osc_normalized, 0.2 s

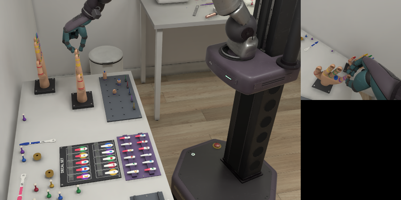R 624 -254 986, 1 0 -100, 94 -33 1, 14, tips 15 32 124, 24 61 126, 6 61 125, -10 41 65, -21 39 59. Base. Camera 922 966 1629, -37 -72 -58, -90 44 1

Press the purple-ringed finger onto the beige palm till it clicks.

[0.000, 0.000, 0.000, 0.000, 0.000, 0.000, 0.89, 0.000, 0.028, -0.001, 0.000, -0.038, 0.000, 0.000, -0.029, 0.000, 0.000, 0.000, 0.000, 0.000, 0.000, 0.000, 0.000, 0.000, 0.000]
